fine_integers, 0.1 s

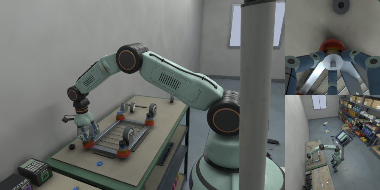R 623 -42 77, 0 -4 -100, 0 -100 4, 31, tips 0 -23 146, 21 13 146, -20 12 146. Base. Camera 7 624 607, 38 -86 -34, -92 -39 -4
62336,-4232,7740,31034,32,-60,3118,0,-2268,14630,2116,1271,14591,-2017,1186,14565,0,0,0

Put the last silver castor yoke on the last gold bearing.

62322,-4238,7706,31015,37,-83,3679,0,-2670,14623,2469,1420,14583,-2318,1338,14559,1,-15,0
